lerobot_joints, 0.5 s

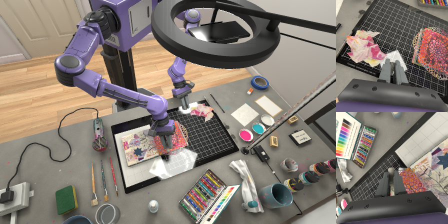R joints 94 70 66 97 39 65 94, 582 -453 99, 46 -27 -85, -85 -39 -34, 15. L joints 79 -7 72 71 30 61 57, 542 -181 55, 54 -29 -79, -45 -89 2, 14. Torso joints 740. Camera 704 -737 821, -25 51 -83, 86 51 6
{"right_j1.pos": 94.0, "right_j2.pos": 70.5, "right_j3.pos": 65.9, "right_j4.pos": 97.0, "right_j5.pos": 38.8, "right_j6.pos": 64.9, "right_j7.pos": 94.0, "right_grip.pos": 16, "left_j1.pos": 78.9, "left_j2.pos": -6.7, "left_j3.pos": 72.0, "left_j4.pos": 71.1, "left_j5.pos": 29.9, "left_j6.pos": 61.2, "left_j7.pos": 56.8, "left_grip.pos": 15, "t1.pos": 740.4}

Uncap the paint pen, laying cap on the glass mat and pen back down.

{"right_j1.pos": 93.1, "right_j2.pos": 65.5, "right_j3.pos": 63.7, "right_j4.pos": 79.3, "right_j5.pos": 39.5, "right_j6.pos": 80.5, "right_j7.pos": 89.2, "right_grip.pos": 0, "left_j1.pos": 75.5, "left_j2.pos": -9.0, "left_j3.pos": 70.3, "left_j4.pos": 66.0, "left_j5.pos": 28.6, "left_j6.pos": 58.8, "left_j7.pos": 57.1, "left_grip.pos": 31, "t1.pos": 742.4}
